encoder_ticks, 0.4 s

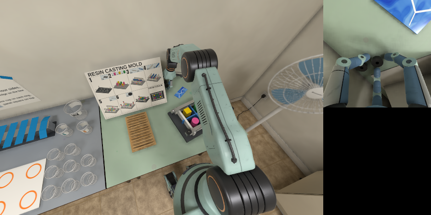R joints 8 60 57 9 55 -136, 644 -69 819, 3 11 -99, -54 84 7, 40, tips 0 -28 147, 25 14 147, -24 14 147. Torso joints 278. Base. Camera 39 187 1515, 51 -18 -84, -33 -94 0
2142,2729,2696,2151,2672,505,40,0,-28,147,25,14,147,-24,14,147,278,0,0,2048

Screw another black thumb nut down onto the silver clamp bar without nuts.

2141,2731,2695,2151,2669,505,32,0,-25,146,23,13,146,-22,13,146,278,0,0,2048
